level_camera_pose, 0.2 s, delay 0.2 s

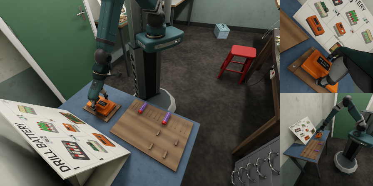R -240 488 403, -3 100 2, -52 0 -85, 46, tips 14 5 124, 16 88 125, 6 45 63. Base. Camera 522, -6 72 69, 100 8 0
R440622351497600502448500415046t500500500i500500500m500500500 B500500500

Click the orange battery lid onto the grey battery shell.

R440624351497600502448500415032t502537495i503463494m500501500
